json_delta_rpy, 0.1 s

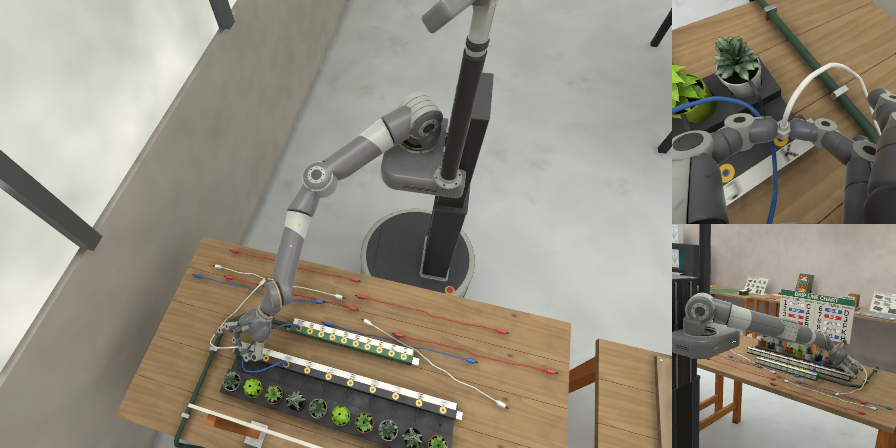R 534 783 81, 46 59 -66, 79 -61 0, 7, tips 0 -17 157, 30 95 176, 0 13 159, -30 95 177. Base. Camera -3 1033 1547, 19 -47 -86, -97 -23 -9

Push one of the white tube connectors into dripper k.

{"arm": {"position": {"x": -0.3, "y": -0.2, "z": -1.5}, "grip": 0.00}}
